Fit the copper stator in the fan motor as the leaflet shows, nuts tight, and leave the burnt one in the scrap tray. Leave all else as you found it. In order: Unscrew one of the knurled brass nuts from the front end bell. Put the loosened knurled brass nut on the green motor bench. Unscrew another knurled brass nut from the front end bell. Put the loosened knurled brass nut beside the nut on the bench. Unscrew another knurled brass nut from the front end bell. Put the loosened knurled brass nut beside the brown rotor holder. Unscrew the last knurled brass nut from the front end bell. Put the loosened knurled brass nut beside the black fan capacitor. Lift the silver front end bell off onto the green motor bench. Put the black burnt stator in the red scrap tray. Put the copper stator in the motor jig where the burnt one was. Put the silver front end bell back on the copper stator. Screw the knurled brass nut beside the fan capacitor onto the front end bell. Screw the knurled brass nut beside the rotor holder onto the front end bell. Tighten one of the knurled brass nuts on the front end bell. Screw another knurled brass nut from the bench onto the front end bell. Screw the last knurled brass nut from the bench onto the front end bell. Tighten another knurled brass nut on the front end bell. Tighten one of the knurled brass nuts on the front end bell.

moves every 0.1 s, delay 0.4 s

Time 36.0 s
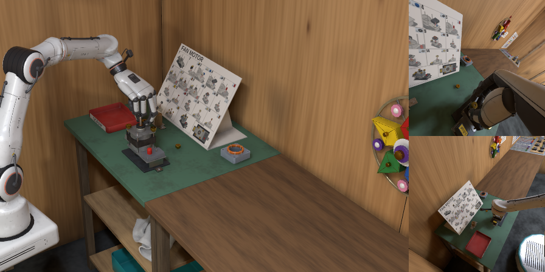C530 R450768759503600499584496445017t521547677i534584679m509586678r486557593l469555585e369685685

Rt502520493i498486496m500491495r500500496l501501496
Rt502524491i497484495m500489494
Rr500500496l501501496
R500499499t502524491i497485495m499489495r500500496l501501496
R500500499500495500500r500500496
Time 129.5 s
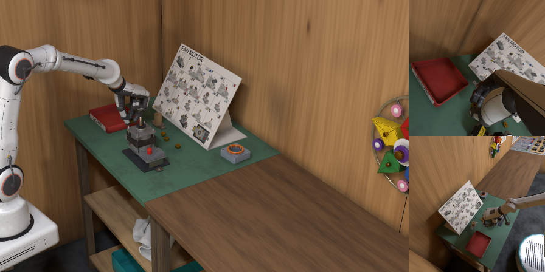C530 R435782781501600502559498581008t521551676i534581678m509580677r485561579l469559572e365678670

R500507499
hold
hold
hold
hold
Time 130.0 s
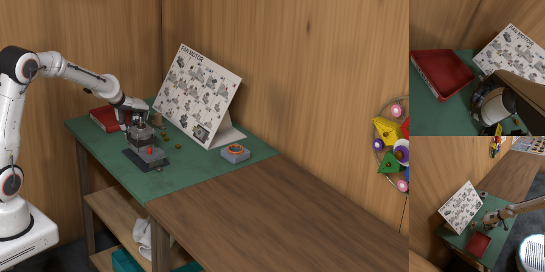C530 R435795781502600503559497580008t521551676i534581678m509580677r485561579l469559572e368680676

R500500498t501516495i498491497m500493497
Rt500506499i499497499m500497499
R500499499t500499500i500501500m500501500l500500501
Rt500499500i500501500m500501500l500500501
R499497499t500499500i500502500m500502500l501500500
R499493499t500498500i500502500m500502500l501500500
R500485499t500495500i500506500m500506500r500499502l501499501
R500476499t500489500i499512500m500513500r500500505l500500504
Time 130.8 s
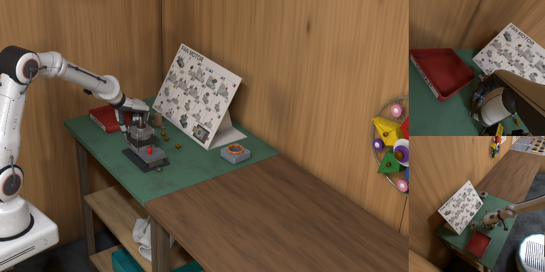C530 R435796781502600503559497580010t521550677i534582678m509581678r485561579l469559572e368681676

R500464499t500485500i499515500m500516500r500499506l500499506
R501454498t500483500i499516500m500517500r501495507l502496506
R503449491500502500500t500483500i500516500m500516500r500497508l501497506
R507450483500505500500t500483500i500517500m500516500l501499505
R512457472499508500500t500483500i500517500m500517500r500500503l501500502
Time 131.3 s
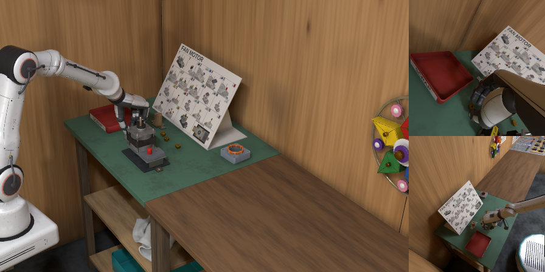C530 R435790781502600503559497580025t521543677i534589678m509589678r485561582l469559574e366680674

R516467462499511501500t500484500i500516500m500516500r500500503l501500502
R519478455499514501500l501500502
R521487451499515501500
R521498452499514500500
R518509458498512500500
